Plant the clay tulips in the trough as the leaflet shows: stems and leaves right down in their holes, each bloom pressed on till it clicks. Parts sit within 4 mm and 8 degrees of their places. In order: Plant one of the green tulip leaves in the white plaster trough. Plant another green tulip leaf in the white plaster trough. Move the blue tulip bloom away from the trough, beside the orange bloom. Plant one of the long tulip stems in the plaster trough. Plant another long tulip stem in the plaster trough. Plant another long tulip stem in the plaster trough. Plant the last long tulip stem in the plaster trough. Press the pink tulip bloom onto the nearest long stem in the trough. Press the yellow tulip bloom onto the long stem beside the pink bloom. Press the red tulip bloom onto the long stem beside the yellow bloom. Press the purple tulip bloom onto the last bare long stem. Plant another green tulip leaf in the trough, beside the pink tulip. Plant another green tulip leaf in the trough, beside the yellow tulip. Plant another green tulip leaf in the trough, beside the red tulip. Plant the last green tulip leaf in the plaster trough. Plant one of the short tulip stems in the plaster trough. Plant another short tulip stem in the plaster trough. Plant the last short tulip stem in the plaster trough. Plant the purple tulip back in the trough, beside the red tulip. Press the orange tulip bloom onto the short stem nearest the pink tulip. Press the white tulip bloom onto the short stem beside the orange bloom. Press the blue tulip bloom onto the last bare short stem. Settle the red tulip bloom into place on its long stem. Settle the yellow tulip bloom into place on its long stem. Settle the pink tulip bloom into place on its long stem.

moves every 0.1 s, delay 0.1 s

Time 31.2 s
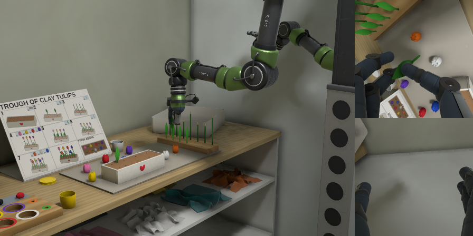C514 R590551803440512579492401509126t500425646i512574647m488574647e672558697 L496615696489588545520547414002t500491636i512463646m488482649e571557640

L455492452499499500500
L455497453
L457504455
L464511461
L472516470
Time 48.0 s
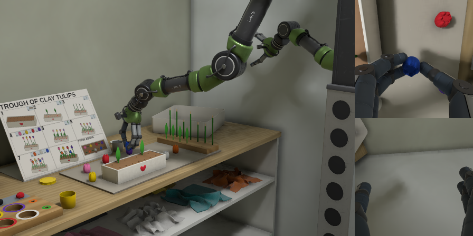C514 R590551803440512579492401509126t500425646i512574647m488574647e672558697 L456633694486598489436500576015t500515644i512482646m488483647e549550650

L547507546501521500500t500472485i500525488m500527487
L553512537501520500500
L549515528501518500500
L540517520500514500500
L526520513500509500500
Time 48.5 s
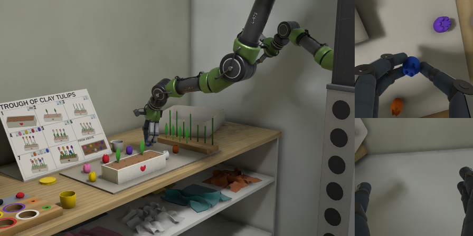C514 R590551803440512579492401509126t500425646i512574647m488574647e672558697 L474637711483598493459500591015t500515644i512482646m488483647e557553651

L515522507
L507518502
L503510500
hold
hold
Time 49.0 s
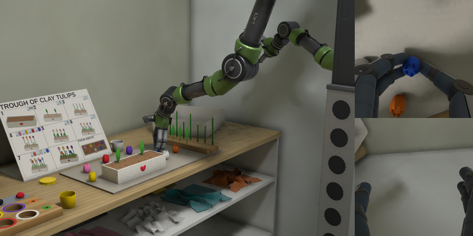C514 R590551803440512579492401509126t500425646i512574647m488574647e672558697 L481645714483598494466500594015t500515644i512482646m488483647e558553652

hold
hold
L499500500501500499500
L499501500
L499501500
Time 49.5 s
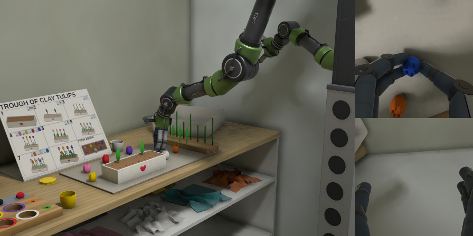C514 R590551803440512579492401509126t500425646i512574647m488574647e672558697 L481645714483598494466500594015t500515644i512482646m488483647e557553652

L500501500
hold
L501500499
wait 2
Lt500473486i500526488
Lt500479490i500520491m500521491
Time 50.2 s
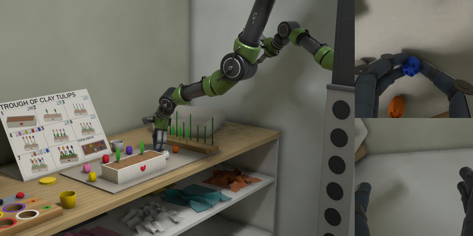C514 R590551803440512579492401509126t500425646i512574647m488574647e672558697 L481646714484598495466499594015t500515644i512482646m488483646e557552653

Lt500493498i500507498m500508498
Lt500501500i500499500m500499500
Lt500502500i500498500m500498500
Lt500502500i500497500m500497500
Lt500503500i500496500m500496500
Lt500512500i500489500m500489499
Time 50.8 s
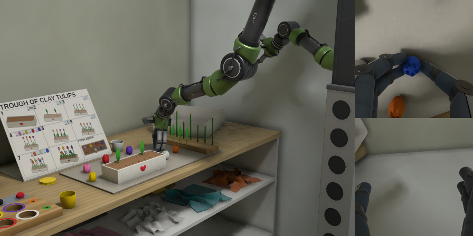C514 R590551803440512579492401509126t500425646i512574647m488574647e672558697 L481646714484598495466499594021t500518644i512480646m488480647e557552653

Lt500512501i500491500
Lt500509501m500493500
hold
L501497500
L501488500t500501500
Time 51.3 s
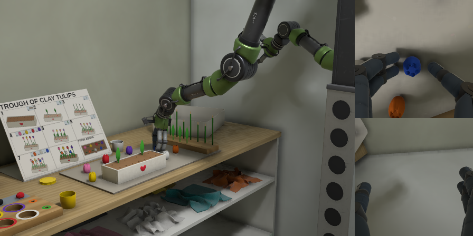C514 R590551803440512579492401509126t500425646i512574647m488574647e672558697 L481646714484598495466499594042t500530645i512470646m488470647e557552653

L501477499
L501470499
L501470499
L501480499
hold
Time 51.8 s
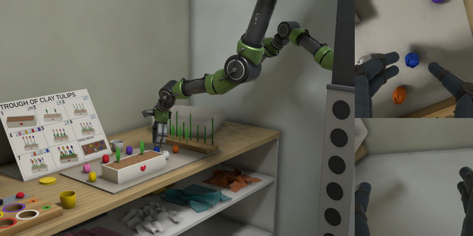C514 R590551803440512579492401509126t500425646i512574647m488574647e672558697 L481636714483598495466499594043t500531645i512470646m488470647e561554650

hold
hold
hold
hold
Lt500482500i500485500m500486500
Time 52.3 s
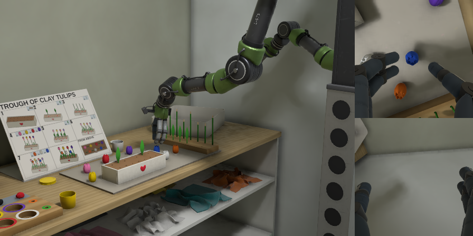C514 R590551803440512579492401509126t500425646i512574647m488574647e672558697 L481635714484598495466500594043t500531645i512470646m488470647e561554650

Lt500476496
Lt500470489i500487500
Lt500470484
Lt500474484
Lt500479487
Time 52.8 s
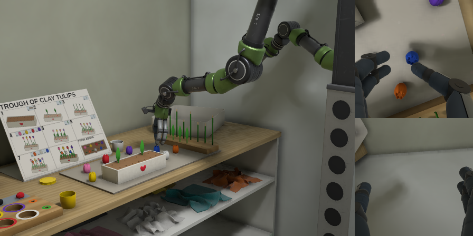C514 R590551803440512579492401509126t500425646i512574647m488574647e672558697 L481635714484598495466499594027t500501637i512456647m488457647e561554650

Lt500486491m500499500
hold
hold
L506496500501504503500
L512494501502507505500
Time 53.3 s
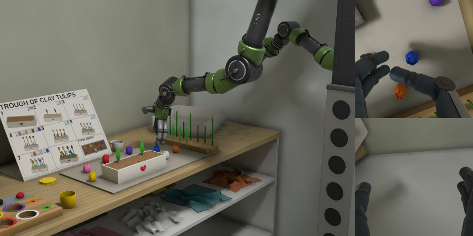C514 R590551803440512579492401509126t500425646i512574647m488574647e672558697 L481635714483598495466499594005t500478623i512456647m488456647e561554649

L520492501504511509500
L524489502506514511500
L528488502507516512500
L528487503507517513500
L528488503507518513500
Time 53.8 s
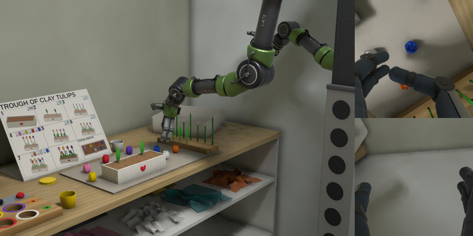C514 R590551803440512579492401509126t500425646i512574647m488574647e672558697 L488631715471596504483490598005t500478623i512456647m488456647e571557642

L528488503507518514500
L528488503507517513500
L529488502507517513500
L528487502507517513500
L528487502507518514500
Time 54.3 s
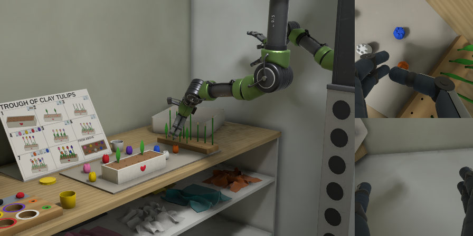C514 R590551803440512579492401509126t500425646i512574647m488574647e672558697 L500626717456587523512480597005t500478623i512456647m488456647e584558631

L528487503507518514500
L528488503508518513500
L527488502508518513500
L527488502507517513500
L527488502507517514500
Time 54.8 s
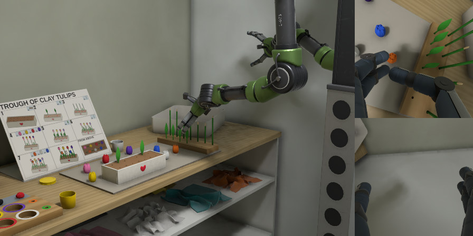C514 R590551803440512579492401509126t500425646i512574647m488574647e672558697 L513620719449572547544475586005t500478623i512456647m488456647e594557621

L528488503507518514500
L527488502508518514500
L527487502508518513500
L527487503507517513500
L527488503507517513500
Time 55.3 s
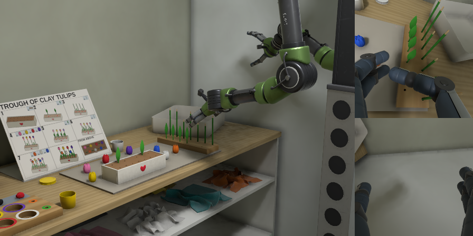C514 R590551803440512579492401509126t500425646i512574647m488574647e672558697 L525614721451556567569479569005t500478623i512456647m488456647e600555617

L527489503507518513500
L526488503507518513500
L526488503507518513500
L527488502507518513500
L526489502507517513500
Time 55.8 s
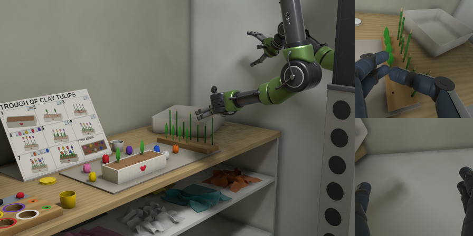C514 R590551803440512579492401509126t500425646i512574647m488574647e672558697 L536609723460541582587488549005t500478623i512456647m488456647e601555615

L524489502507516512500
L520491502506513510500
L515493502504510508500
L509496501502506505500
hold
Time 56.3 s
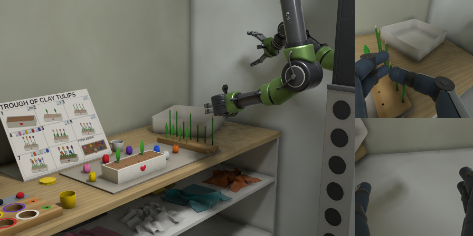C514 R590551803440512579492401509126t500425646i512574647m488574647e672558697 L546605724474526593596501527005t500478623i512456647m488456647e602555615

hold
hold
R501500499
R501505499e500505500 L501504499e500505501
R501513499e500513500 L501513499e500514501
R500521499e500521500 L501522499e499522501
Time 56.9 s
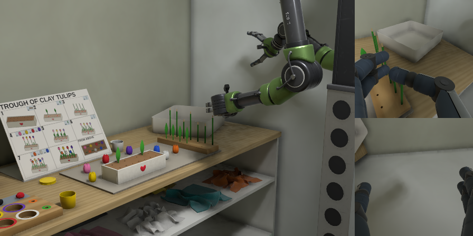C514 R591551803440512579492401509126t500425646i512574647m488574647e672558697 L546605725475526593597502526005t500478623i512456647m488456647e602555615

R500526499e501525499 L500527500e499526501
R500527499e500526500 L500526500e499526501
R501522499e500525501 L500522499e500525500
R501513499e499518501 L501513499e501517500
hold
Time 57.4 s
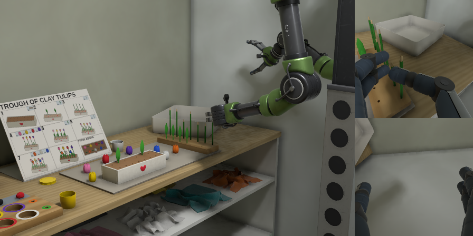C514 R590563803440512579492401509126t500425646i512574647m488574647e672570697 L546616725475526593597502526005t500478623i512456647m488456647e602567615

hold
hold
L501504506
L502507513
L502509517500501499500
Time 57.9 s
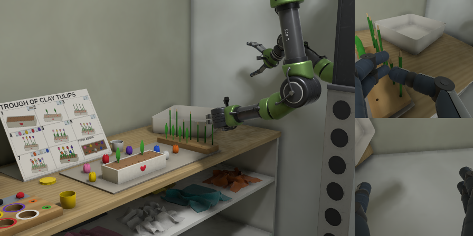C514 R591563803440512579492401509126t500425646i512574647m488574647e672570697 L547618727475526593597502526005t500478623i512456647m488456647e600568615

L503509517
L503508516
L503508514
L501505509
L500502503
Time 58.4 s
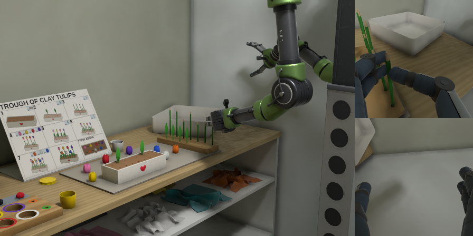C514 R590563803440512579492401509126t500425646i512574647m488574647e672570697 L548622733476526593597501525005t500478623i512456647m488456647e595569618

L499500500
hold
hold
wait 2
Li500508500m500508500
Li500505501m500506501
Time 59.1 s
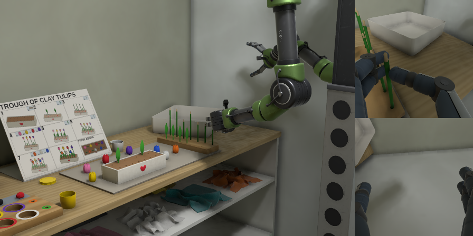C514 R590563803440512579492401509126t500425646i512574647m488574647e672570697 L547622734476526593597501525004t500478623i512457647m488457647e595569619

Li500505501
Li500505501m500505501
Li500505501m500506501
Li500506500m500506500
Li500506500m500506500
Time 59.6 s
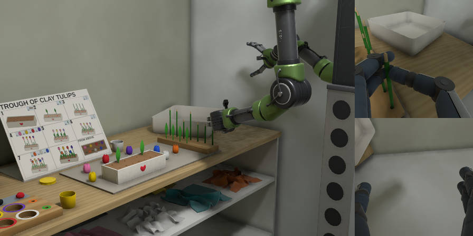C514 R590563803440512579492401509126t500425646i512574647m488574647e672570697 L547622734476526593597501525000t500478623i512465648m488466648e595569619

Li500506500m500507500
Li500506500m500506500
Li500506500m500506500
Li500506500m500507499
Lt500500499i500506500
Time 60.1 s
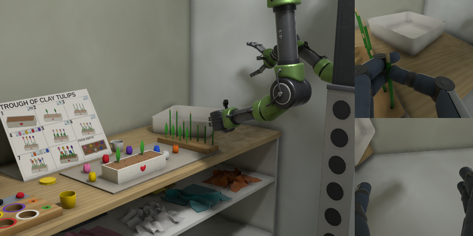C514 R590563803440512579492401509126t500425646i512574647m488574647e672570697 L547622734476526593597501525000t500478623i512473648m488471648e595569619

Li500506500
Lt500499498i500506499
L500498498501500500500
L501497496503500501500
L501493496
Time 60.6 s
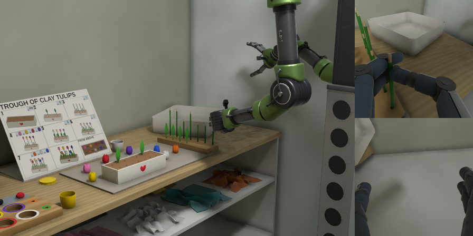C514 R590563803440512579492401509126t500425646i512574647m488574647e672570697 L547621733476525594597501525000t500479623i512477648m488473648e595569619

L501487497503500500500
L501478499502499500500
L501471499501498500500
L494467495501497500500
L480468487501495500500
